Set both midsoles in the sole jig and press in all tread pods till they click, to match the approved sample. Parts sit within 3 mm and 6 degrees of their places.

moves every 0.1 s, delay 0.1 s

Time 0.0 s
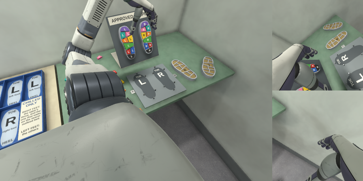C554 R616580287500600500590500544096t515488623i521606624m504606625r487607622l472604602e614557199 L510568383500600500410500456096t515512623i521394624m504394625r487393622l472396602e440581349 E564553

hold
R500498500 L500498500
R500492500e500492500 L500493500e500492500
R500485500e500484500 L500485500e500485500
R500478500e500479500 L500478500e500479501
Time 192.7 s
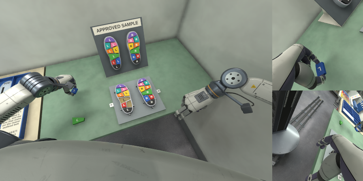C558 R562631299499600500406499466086t515496624i524598626m506598626r490540566l478539560e637569251 L419639334499600500490500401020t515478624i515430625m507455562r490458556l478458551e370586242 E510557

L540500493500542499500
L539501493500541499500e494469535
L536500494500539499500e504505523
L537500493500539499500e512533516
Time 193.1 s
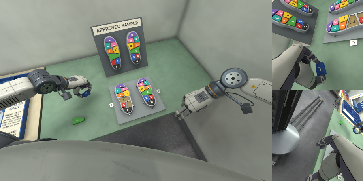C558 R562631299499600500406499466086t515496624i524598626m506598626r490540566l478539560e637569251 L436639330499600500434499425020t515478624i515430625m507455562r490458556l478458551e365571254 E510557

L540500492500541499500e518542521
L541500493500543499500e524543528
L542500493500543500500
L542500492500543500500
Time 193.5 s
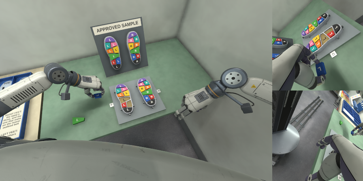C558 R562631299499600500406499466086t515496624i524598626m506598626r490540566l478539560e637569251 L455639327500600500401500483020t515478624i515430625m507455562r490458556l478458551e376591266 E510557

L541500492500543500500
L540499492500543499500
L540499492500542500500
L541501492500542500500e546513544
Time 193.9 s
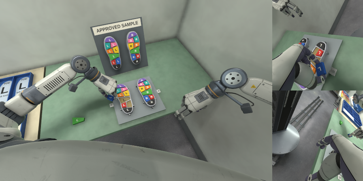C558 R562631299499600500406499466086t515496624i524598626m506598626r490540566l478539560e637569251 L473639323500600500411500545020t515478624i515430625m507455562r490458556l478458551e393602284 E510557

L541502492500541500500e549508542
L538503492500539500500
L534505492500537500500
L524507495500528500500e534498523
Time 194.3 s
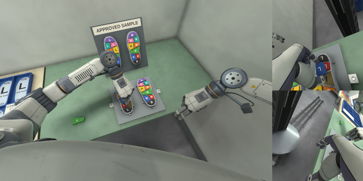C558 R562632299499600500406499466086t515496624i524598626m506598626r490540566l478539560e637569251 L487640320500600500445500584020t515478624i515430625m507455562r490458556l478458551e409605297 E510557

L513508497500517500500e517492516
L505506499500508500500e506493509
hold
hold
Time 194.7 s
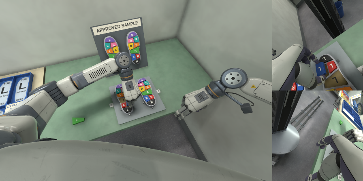C558 R562632299499600500406499466086t515496624i524598626m506598626r490540566l478539560e637569251 L493643319500600500466500594020t515478624i515430625m507455562r490458556l478458551e418603304 E510557

hold
L499502502493501497500
L498505503487502494500e503499502
L499507502490501495500t500488498r499499500e501496504
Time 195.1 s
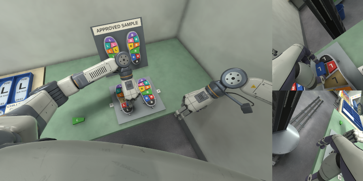C558 R562631299499600500406499466086t515496624i524598626m506598626r490540566l478539560e637569252 L492644319504599491467510594020t515478624i515430625m507455562r490458556l478458551e419603305 E510557

L499506501e499495504
L500504500
L500503500
L499502501500500501500
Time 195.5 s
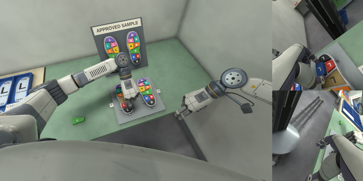C558 R562631299499600500406499466086t515496624i524598626m506598626r490540566l478539560e637569251 L492646320506599488467514594021t515478624i515430625m507455562r490457556l478458551e419602306 E510557

L499501502t501491498i501509498
Lt500497500i500503500
L500500501t500501500i500499500
Lt500503500i500497500
Lt500504500i500496500
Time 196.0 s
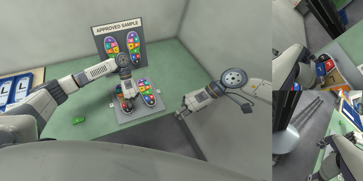C558 R562631299499600500406499467086t515496624i524598626m506598626r490540566l478539560e637569251 L492646320505599487467514594023t515480625i515428626m507455562r490457556l478458551e419602306 E510557

hold
hold
Li500499500m500501505r500500503l500501503
L500499500m500502507r500502506
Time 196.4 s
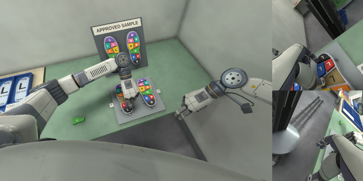C558 R562631299499600500406499466086t515496624i524598626m506598626r490540566l478539560e637569251 L492646320505599487467514594028t514483625i515425626m507455563r490457556l478458551e419602306 E510557

L500493500t500499500m500501508r500501504l501502506
L501487499m500500506r501503504
L503489493i500499500m500500505r500502504l500500503
L506496487l500500502
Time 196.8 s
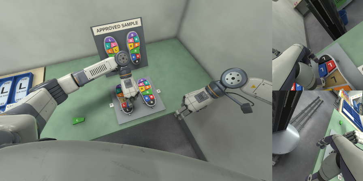C558 R562631299499600500406499466086t515496624i524598626m506598626r490540566l478539560e637569251 L492643320505599487467514594027t515483625i515425626m507457571r490459562l479461557e419601306 E510557

L508501484500500501500r500500502l500500502
L509504485r500499502
L505509491
L502513497
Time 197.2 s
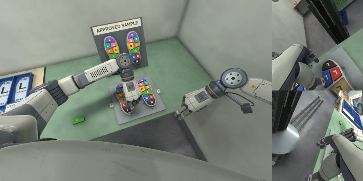C558 R562631299499600500406499467086t515496624i524598626m506598626r490540566l478539560e637569251 L496643314504599488467513594027t515482625i515424626m507457574r490460566l478461559e419603305 E510557

L500515500
L499519499t500501500
L499519498
Lt499503501
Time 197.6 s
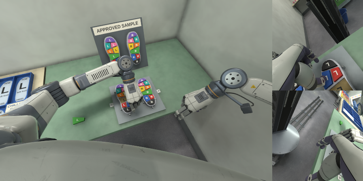C558 R562632299499600500406499466086t515496624i524598626m506598626r490540566l478539560e637569252 L496645315504599491467510594025t516480623i515424626m507457574r490460566l478461559e420603306 E510557

hold
Lt498504502
L499515498
L499503498
L497491498496499499500t498512502i500494500
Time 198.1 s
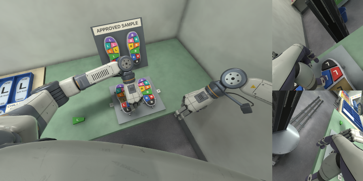C558 R562632299499600500406499466086t515496624i524598626m506598626r490540566l478539560e637569252 L496645315504600491467509594025t516481623i515424626m507457574r490460566l478461559e419603306 E510557

L488487497497493499500t499521501i500487500
L476487495499486500500t500514500
L459492490501477500500t501505499
L446496488502469501500
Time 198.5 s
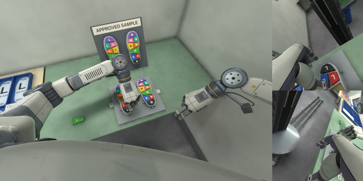C558 R561631298499600500406499466086t515496624i524598626m506598626r490540566l478539560e637569251 L491641312504599489458511590048t514498625i515413626m507457574r490460566l478461559e412602302 E510557

L440499487502466502500e423469447
L440500487502466502500t500499500e428455444
L441500487501467502500
L441500486501466502500
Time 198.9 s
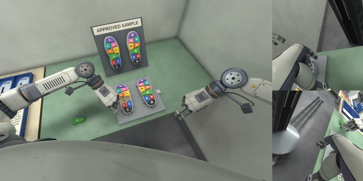C558 R562631299499600500406499467086t515496624i524598626m506598626r490540566l478539560e637569251 L464640306506600496417507556047t515496624i515411626m507457574r490460566l478461559e375583275 E510557

L441500487501466503500
L442501487501467503500
L446503489500469503500
L450505492500471503500
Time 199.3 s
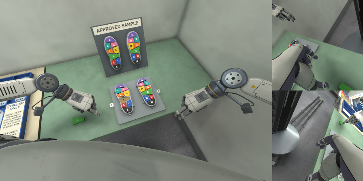C558 R562631299499600500406499467086t515496624i524598626m506598626r490540566l478539560e637569252 L443640301504600499401504516047t515496625i515411626m507457574r490460566l478461559e365554262 E510557

L464507495501478502500
L479508497501487502500
L491506499500494501500
hold
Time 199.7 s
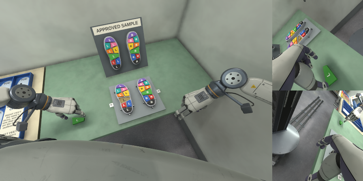C558 R562631299499600500406499467086t515496624i524598626m506598626r490540566l478539560e637569251 L426643298500600500402500483047t515496625i515411626m507457574r490460566l478461559e365534257 E510557

hold
hold
hold
hold
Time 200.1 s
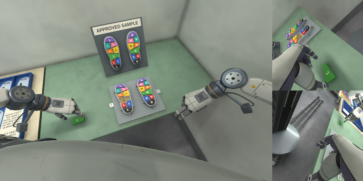C558 R562632299499600500406499467086t515496624i524598626m506598626r490540566l478539560e637569251 L426643298500600500402500482047t515496625i515411626m507457574r490460566l478461559e365534257 E510557

L500511500
L501521500
L500523500
L500519500
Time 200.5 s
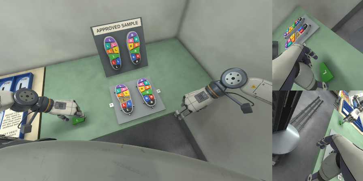C558 R562631299499600500406499466086t515496624i524598626m506598626r490540566l478539560e637569251 L426648298500600500402500482047t515496625i515411626m507457574r490460566l478461559e365538258 E510557

L500514500
L500509500t500495500i500505500
L500505500t500489500i500511500
Li500511500
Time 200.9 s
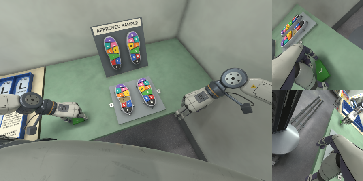C558 R562631299499600500406499466086t515496624i524598626m506598626r490540566l478539560e637569251 L426654299500600500402500482040t515492625i515416626m507457574r490460566l478461559e364545260 E510557

L500500500t500501500i501500500
Lt501497500i501503500m500500499r500500499
Lt501492499i501508499m500500497r500500497l501500497
L500498500t501489499i501511499
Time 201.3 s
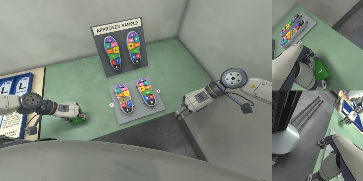C558 R562632299499600500406499466086t515496624i524598626m506598626r490540566l478539560e637569251 L426654299500600500402500482038t515490625i515418626m507457573r490460566l478461559e364545260 E510557

L500492500t500491499m500500497r500500497
L501484500t500487499i501512499m500500497r500500497l501499498
L504477502i501513499m500500497l501499498
L510474505500499500500m500500497r500500497l500500498
